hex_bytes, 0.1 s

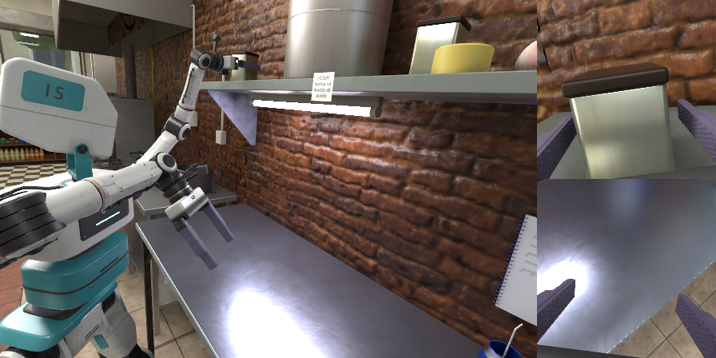R -98 375 648, 62 78 -10, -15 -1 -99, 128. L -111 -145 1343, 61 0 79, 79 0 -61, 128. Camera 1522, 2 26 96, 100 -7 0

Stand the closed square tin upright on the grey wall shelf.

80080080080080080000880A80571480080080000C
